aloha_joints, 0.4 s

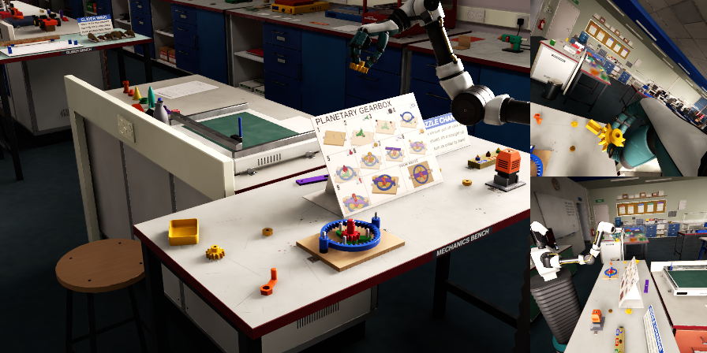R joints 81 26 74 54 -101 -13, 620 -316 490, 33 30 -90, 79 44 43, 22, tips 15 27 124, 24 64 125, 7 65 125, -10 41 58, -22 41 52. Torso joints 420. Base. Camera 392 1475 885, 26 -89 -38, -96 -27 -3
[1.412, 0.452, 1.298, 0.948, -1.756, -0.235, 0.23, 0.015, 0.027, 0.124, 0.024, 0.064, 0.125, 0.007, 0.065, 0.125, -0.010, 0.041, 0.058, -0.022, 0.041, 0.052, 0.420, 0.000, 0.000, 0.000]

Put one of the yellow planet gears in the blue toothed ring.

[1.202, 0.416, 1.415, 0.975, -1.739, -0.283, 0.07, 0.016, 0.034, 0.123, 0.023, 0.061, 0.124, 0.006, 0.062, 0.124, -0.010, 0.042, 0.058, -0.021, 0.041, 0.052, 0.420, 0.000, 0.000, 0.000]
